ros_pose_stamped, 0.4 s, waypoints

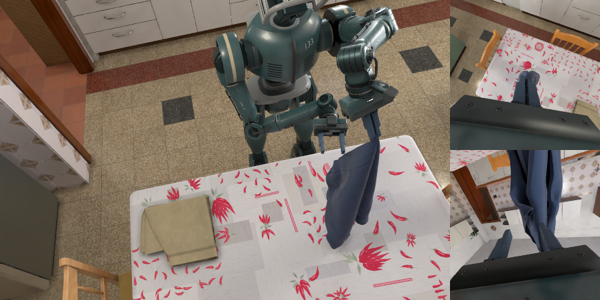R 455 44 350, 96 -29 5, 29 96 -1, 57. L 583 57 633, 49 22 -84, 17 -97 -16, 4. Base. Camera 996 -340 1404, -52 2 -85, 22 97 -11
right_pose: {position: {x: 0.4552, y: 0.0443, z: 0.3498}, orientation: {x: 0.098, y: 0.680, z: -0.107, w: 0.718}}
right_gripper: {position: 0.0567}
left_pose: {position: {x: 0.5830, y: 0.0571, z: 0.6331}, orientation: {x: -0.958, y: -0.060, z: -0.262, w: 0.100}}
left_gripper: {position: 0.0035}
base: {forward: 0.0000, left: 0.0000, turn_left: 0.000}

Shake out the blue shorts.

right_pose: {position: {x: 0.4923, y: 0.0378, z: 0.3561}, orientation: {x: 0.121, y: 0.681, z: -0.130, w: 0.710}}
right_gripper: {position: 0.0537}
left_pose: {position: {x: 0.5827, y: 0.0566, z: 0.6339}, orientation: {x: -0.958, y: -0.060, z: -0.263, w: 0.100}}
left_gripper: {position: 0.0057}
